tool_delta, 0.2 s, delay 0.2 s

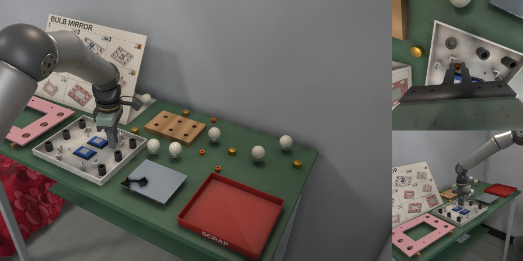R -229 675 875, 0 100 0, -9 0 -100, 15. Base. Camera 702, 2 58 81, 100 -3 0

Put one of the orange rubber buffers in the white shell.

R500500505500500500492 B500500500
